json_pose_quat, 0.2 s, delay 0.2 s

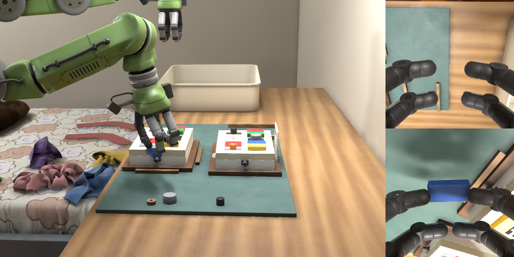R 488 -97 82, 19 10 -98, -48 88 0, 34, tips 18 -26 132, 18 25 132, -18 10 126, -18 -10 126. L 473 385 260, 0 0 -100, 6 100 0, 26, tips 18 21 131, 18 -21 131, -18 -20 130, -18 21 131. Base. Camera 610 -1187 430, -5 96 -27, 100 4 -2
{"right": {"position": [0.488, -0.097, 0.082], "rotation": [0.104, -0.245, 0.964, 0.024], "gripper": 0.034, "thumb": [0.018, -0.026, 0.132], "index": [0.018, 0.025, 0.132], "middle": [-0.018, 0.010, 0.126], "ring": [-0.018, -0.010, 0.126]}, "left": {"position": [0.473, 0.385, 0.260], "rotation": [0.002, 0.029, 1.000, 0.000], "gripper": 0.026, "thumb": [0.018, 0.021, 0.131], "index": [0.018, -0.021, 0.131], "middle": [-0.018, -0.020, 0.130], "ring": [-0.018, 0.021, 0.131]}, "base": [0.000, 0.000, 0.000]}

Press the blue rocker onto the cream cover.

{"right": {"position": [0.495, -0.027, 0.094], "rotation": [0.094, -0.483, 0.869, 0.052], "gripper": 0.019, "thumb": [0.018, -0.022, 0.130], "index": [0.018, 0.018, 0.129], "middle": [-0.018, 0.017, 0.130], "ring": [-0.018, -0.016, 0.129]}, "left": {"position": [0.474, 0.386, 0.259], "rotation": [0.002, 0.028, 1.000, -0.001], "gripper": 0.027}}
